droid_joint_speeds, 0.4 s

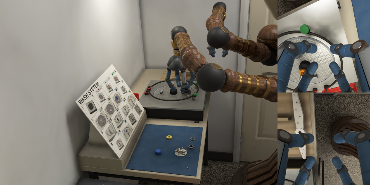R joints -44 113 56 135 51 95 -49, 362 -391 1048, 0 0 -100, -63 78 0, 68, tips 0 -43 179, 44 1 178, 0 44 179, -44 0 179. L joints 34 110 -75 106 113 -98 4, 589 60 1020, 0 1 -100, -30 95 1, 47, tips 0 33 179, 34 0 179, 0 -33 179, -33 0 179. Torso joints 96. Camera 507 1494 1679, 19 -88 -43, -98 -17 -10

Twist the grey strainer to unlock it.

[0.00, 0.00, 0.00, 0.01, 0.00, -0.01, -0.01, 0.65, 0.000, 0.000, 0.000, 0.000, 0.000, 0.000, 0.000, 0.000, 0.000, 0.000, 0.000, 0.000, -0.41, -0.02, -0.11, -0.06, -0.06, 0.09, -0.02, 0.76, 0.000, 0.000, 0.000, 0.000, 0.000, 0.000, 0.000, 0.000, 0.000, 0.000, 0.000, 0.000, 0.004]
